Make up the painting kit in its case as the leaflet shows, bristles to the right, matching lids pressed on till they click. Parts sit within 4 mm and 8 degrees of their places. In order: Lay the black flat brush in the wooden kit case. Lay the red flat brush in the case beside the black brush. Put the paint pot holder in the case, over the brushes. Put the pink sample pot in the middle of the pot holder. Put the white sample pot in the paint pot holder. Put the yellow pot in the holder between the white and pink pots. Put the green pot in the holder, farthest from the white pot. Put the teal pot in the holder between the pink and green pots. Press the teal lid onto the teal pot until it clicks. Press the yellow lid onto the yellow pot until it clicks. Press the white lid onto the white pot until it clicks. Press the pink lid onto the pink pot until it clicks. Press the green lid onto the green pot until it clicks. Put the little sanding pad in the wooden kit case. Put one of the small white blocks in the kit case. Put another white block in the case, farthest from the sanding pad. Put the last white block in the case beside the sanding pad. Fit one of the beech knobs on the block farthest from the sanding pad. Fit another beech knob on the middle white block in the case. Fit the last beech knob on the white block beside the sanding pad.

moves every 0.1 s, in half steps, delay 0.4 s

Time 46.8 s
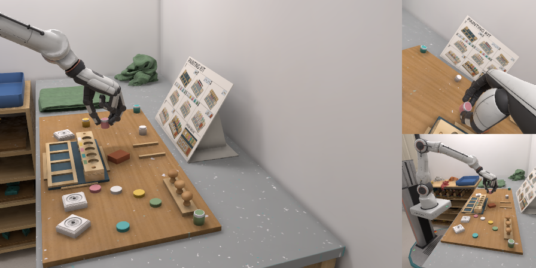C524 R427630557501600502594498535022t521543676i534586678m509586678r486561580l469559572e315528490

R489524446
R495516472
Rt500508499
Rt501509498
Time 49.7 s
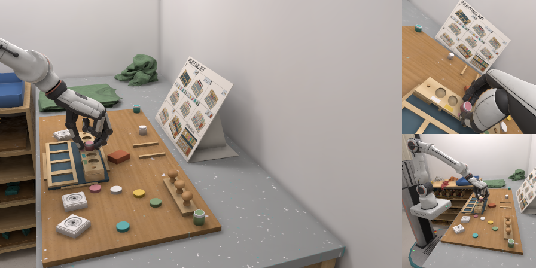C524 R422640533500600500594499535030t521539677i534591678m509591678r486561580l469559573e307527484

R499476499r500500505l501498504
R503456503r500501505l501498504
R518450530r500500503
R536460560t500498500i500503500m500502500r500500502l500500502
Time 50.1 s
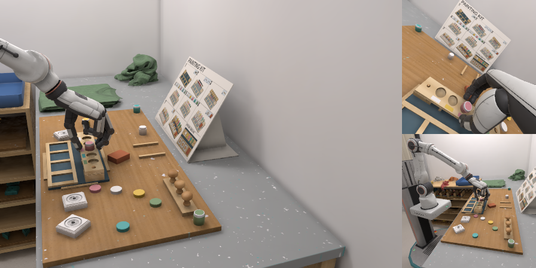C524 R422639533501600500594499535039t521535677i534596678m509596678r486557588l469556579e307527484

R548474581t500497500m500503500r500500502l500501502
R553486588
R554494590t500499500
R554498590
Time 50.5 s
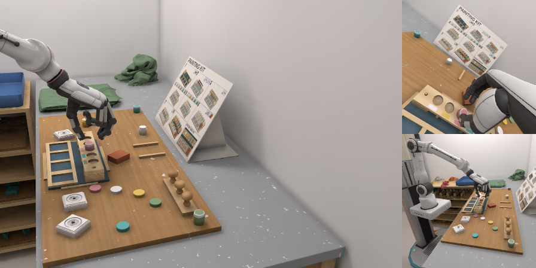C524 R427630542500600500594499534040t521536677i534597678m509597678r486557593l470554583e309527485

R553498588
R551498590
R551504590
R551512587
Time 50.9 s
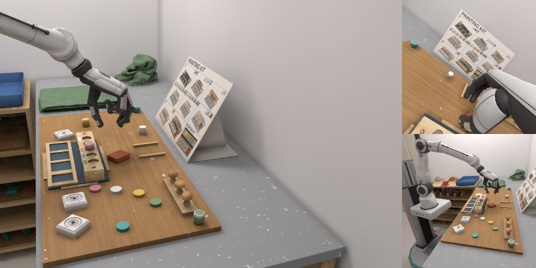C524 R438629559499600499594501534044t521534677i534599678m509599678r486557594l470555584e324530495

R550526580
R544540571
R529550547
R512544521
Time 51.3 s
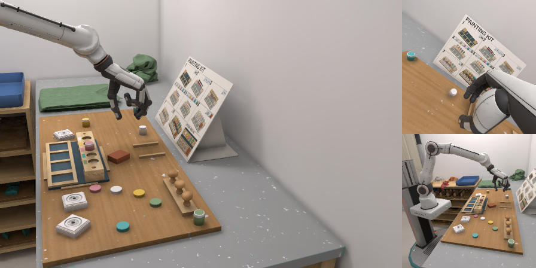C524 R451631581499600499594501535044t521534677i534599678m509599678r486557594l470555584e338538507

R503524506
R500508500
hold
hold
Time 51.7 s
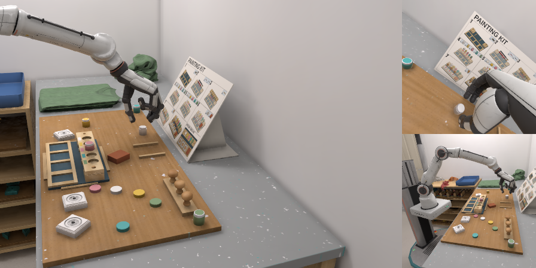C524 R456640590499600499594501535044t521534677i534599678m509599678r486557594l470555584e347546515

R499510499
R499524499
R499526499
R499518499
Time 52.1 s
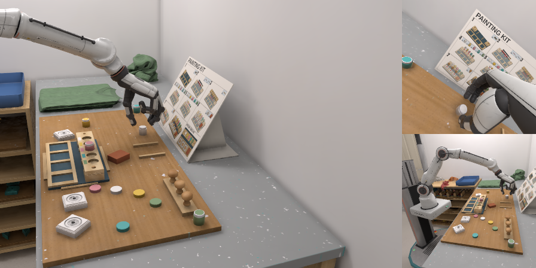C524 R456641590500600500594500535044t521534677i534599678m509599678r486557594l470555584e347546515

R497514497
R497512497
R499506499
hold
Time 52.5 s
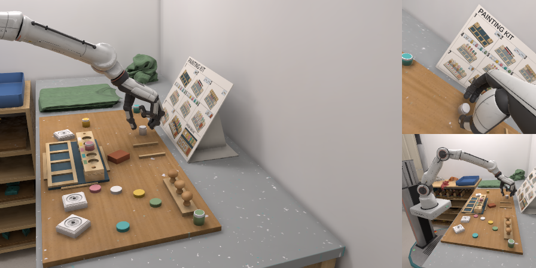C524 R456646591500600500594500535044t521534677i534599678m509599678r486557594l470555584e348547516

hold
Rt500504500i499497500m500497500
Rt500506500i499494500m500495500
Rt500506500
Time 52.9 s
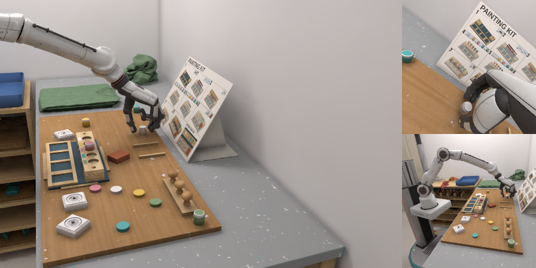C524 R456648591500600500594499535044t521534677i534599678m509599678r486557594l470555584e349548517

Rt500505500i500494500m500495500
Rt500505500i500495500m500495500
Rt500505500i500495500m500495500
Rt500505500i500494500m500495500
Rt500501500i500494500m500495500
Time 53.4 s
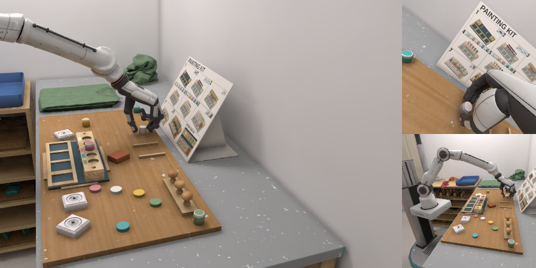C524 R456648591500600500594499535033t521540677i533593678m509595678r486557594l470555584e349548517

Rt500503499i500499499m500499499
Rt500507498i500498499m500499499r500500498l501501498
Rt501512496i499498498m500498498r500500496l501501496
Rt501511497i499496499m500496499r500500496
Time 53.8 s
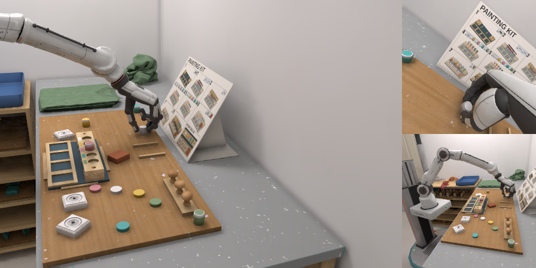C524 R456648591500600500594499535023t521543677i534587679m509589678r486557594l470555584e349548517

Ri499495498m500495498r500500496l501501496
Ri499494498r500500496l501501497
Rr500500496l501501497
Rr500501496l500501497
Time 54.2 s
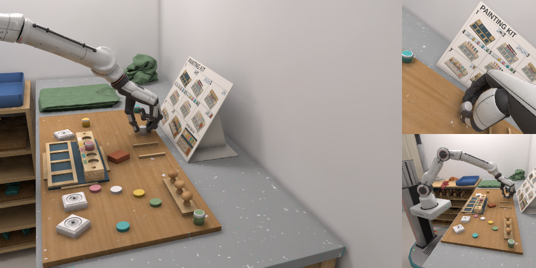C524 R456648591500600500594499535022t521545676i534588678m509590678r486558591l470556582e349548517

Ri499495499r500501496l500501497
R499494499
R497474497r499501496l500501497
R492452491
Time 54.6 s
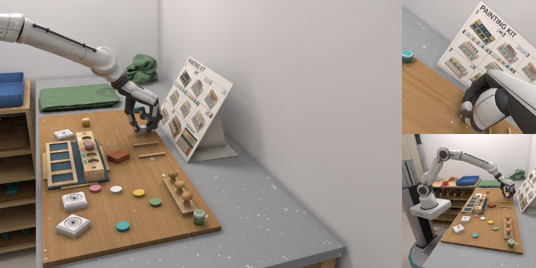C524 R456648591500600500594499535022t521545676i534588678m509589678r486558587l470557578e349548517

R475434477
R457432461r500502498l500501499
R440444447
R427462437
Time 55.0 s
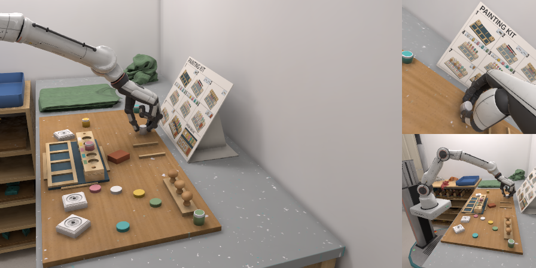C524 R456645590501600501594499535022t521545676i533588678m509589678r486559582l470559574e347546515

R420480430
R419490428
R419500428
R419504428
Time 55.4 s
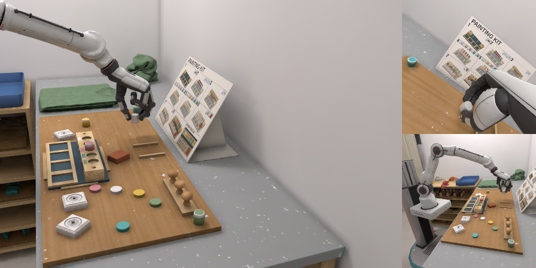C524 R446632582501600501594498535022t521545676i533588678m509589678r486560580l469560573e334536505

R420508430
R425512434
R440520447
R459526464
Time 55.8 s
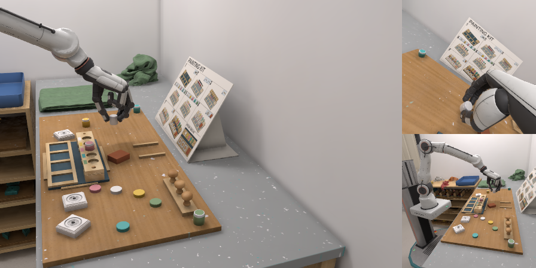C524 R429631567502600501594498535022t521545676i533588678m509589678r486561580l469560573e318529493

R480518483
R494506494
hold
hold
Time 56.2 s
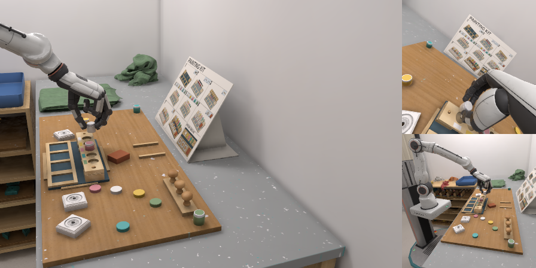C524 R415634555502600501594498535022t521545676i533588678m509589678r486561580l469560573e307527485

hold
hold
R499502499
R499506499
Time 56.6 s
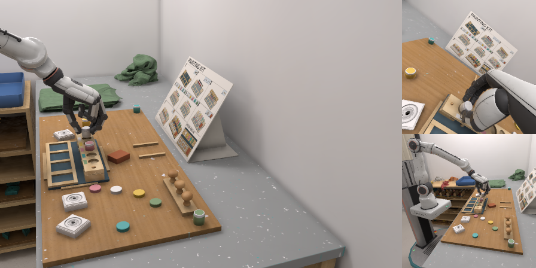C524 R413636554501600501594499535022t521545676i533588678m509589678r486561580l469560573e307527485

R500510497
R500510497
R499508499
R499506499
R499506499
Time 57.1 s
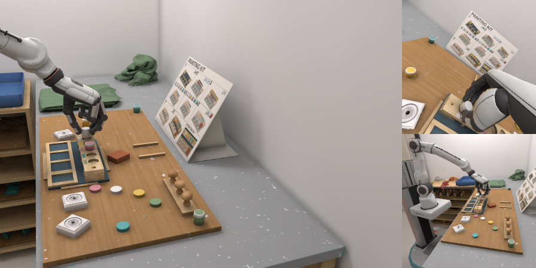C524 R413637554501600500594499535022t521545676i533588678m509589678r486561580l469560573e307527485

R499506499
R499504499
hold
hold
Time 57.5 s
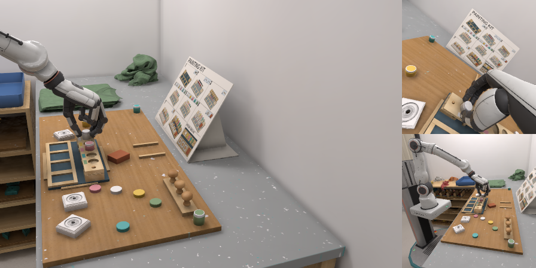C524 R413639554500600500594499535022t521545676i533588678m509589678r486561580l469560573e308527486

Rt501504499i500497499m500497499
Rt500499500i500499500m500499500
Ri500501500m500501500
Rt500498500i500502500m500502500
Rt500498500i500503500m500503500
Rt500497500i500503500m500503500
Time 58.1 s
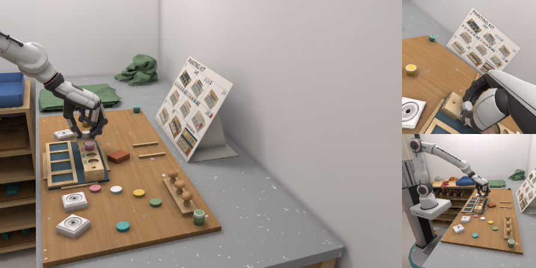C524 R413640554500600500594499535022t522545676i534588678m509589678r486561580l469560573e308527486

Rt500493500i500508500m500506500r500499502l501497503
Rt500492500i500508500m500504500r500497509l500498504
Rt500495500i500508500m500502500l501497508
Rt500499500i500502500r500499504l500499505
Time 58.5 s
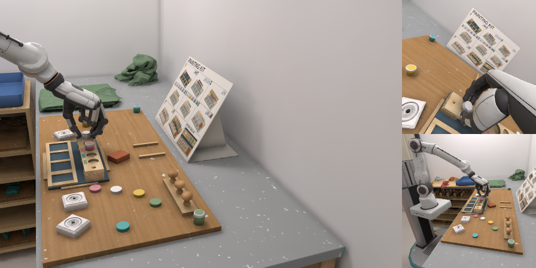C524 R413640554500600500594499535027t521543676i534590678m509593678r486561580l469560573e308527486

R500488497i500499500r500500503
R500468497i500498500r500500503l500500502
R494456517r500498504l501500502
R484460549i500499500r500500503l501500502
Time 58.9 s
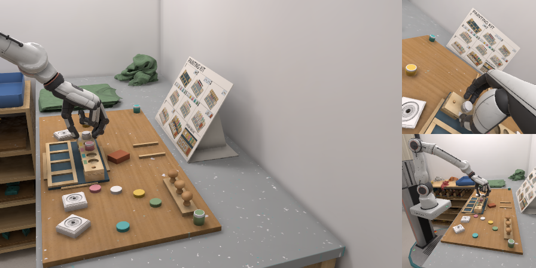C524 R413640554500600500594499535040t521536676i534598678m509596678r486558588l469556580e308527486

R478474577t500497500i500503500m500503500r500500503l501500502
R475486589i500503500l500500502
R472496594501498501500
R472498594l500499501
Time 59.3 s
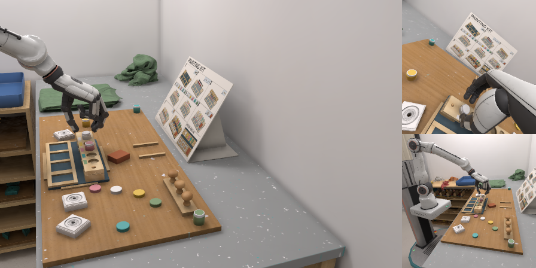C524 R412632558501600501594499535038t521537676i534596678m509596678r486556592l469556582e307527485

R473500593l501499501
R473504596
R472516592
R475526583
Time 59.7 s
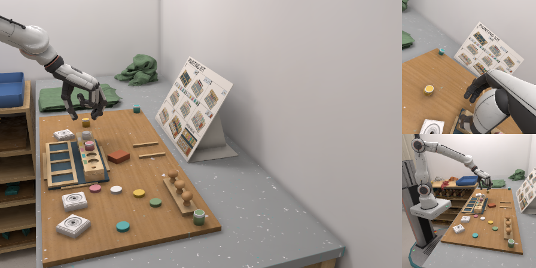C524 R406631579500600500594500535044t521534676i534599678m509599678r486557594l469556584e312528492

R479536565
R487540538
R496532515
R500514503
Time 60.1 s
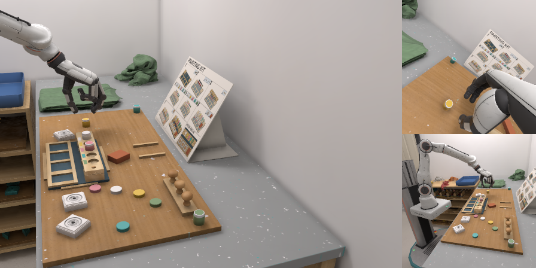C524 R401634599500600500594500535044t521534676i534599678m509599678r486557594l470555585e317531504

hold
hold
R497512497
R499524499
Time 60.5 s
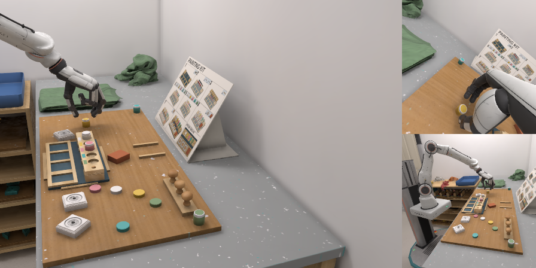C524 R399641605500600501594500535044t521534676i534599678m509599678r486557594l470555585e320533509

R499526499
R500520497
R500514497
R500510497
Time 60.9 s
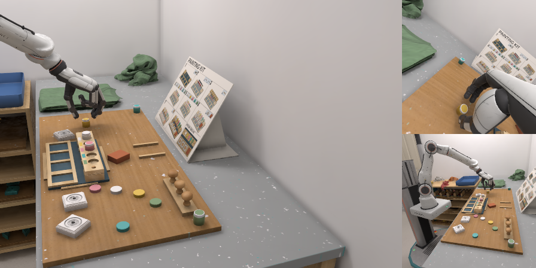C524 R399644605500600501594500535044t521534676i534599678m509599678r486557594l470555585e320533510

R499506499
hold
hold
Rt500502500i500498500m500497500
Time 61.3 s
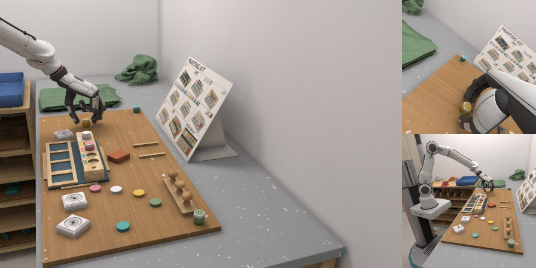C524 R399648605500600501594500535044t521534676i534599678m509599678r486557594l470555585e321534511

Rt500504500i500496500m500495500
Ri500496500
Rt500503500i500496500m500495500
Rt500503500i500496500m500495500
Ri500496500m500495500
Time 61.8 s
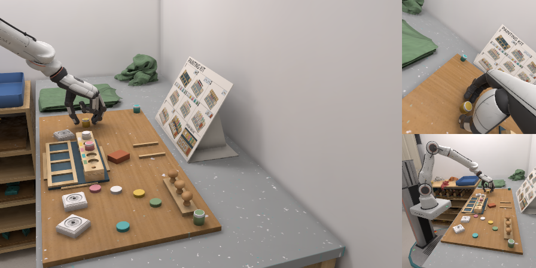C524 R399648605500600501594500535040t521535676i534598678m509596678r486557594l470555585e321534512

Rt500503500i500496500m500495500
Rt500503500i500496500m500495500
Rt500503500i500496500m500495500
Rt500499500i500495500m500499500
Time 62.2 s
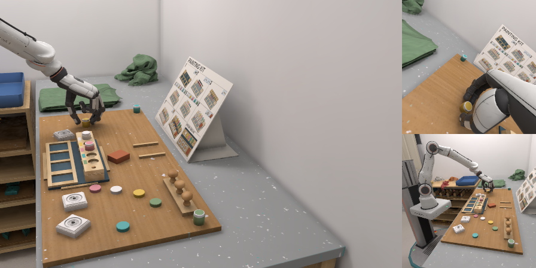C524 R399648605500600501594500535031t522539676i534592678m509590678r486557594l470555585e321534512

Ri500495500
Ri500495500
Ri500495500
Rt500504499i500500499m500498499r500500499
